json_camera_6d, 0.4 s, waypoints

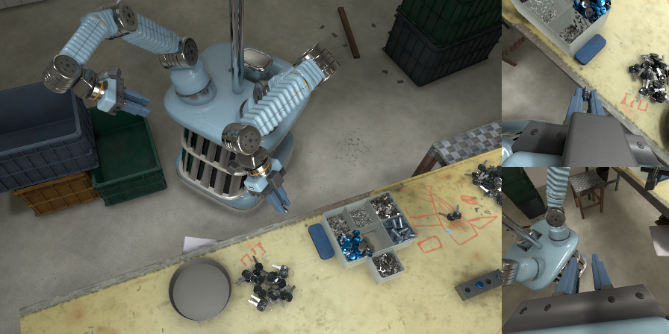R -293 -165 1143, 72 26 64, 16 84 -52, 26. L 79 97 1082, 46 73 50, -60 67 -43, 15. Camera 1028, 1 -53 -85
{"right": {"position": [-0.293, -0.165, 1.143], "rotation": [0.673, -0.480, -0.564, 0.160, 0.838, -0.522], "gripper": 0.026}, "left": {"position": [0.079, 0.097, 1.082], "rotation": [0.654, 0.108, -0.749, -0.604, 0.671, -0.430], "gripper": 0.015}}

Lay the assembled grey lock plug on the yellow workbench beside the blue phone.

{"right": {"position": [-0.293, -0.165, 1.143], "rotation": [0.672, -0.480, -0.564, 0.161, 0.838, -0.521], "gripper": 0.026}, "left": {"position": [0.111, 0.103, 1.090], "rotation": [0.755, -0.164, -0.635, -0.251, 0.822, -0.511], "gripper": 0.010}}
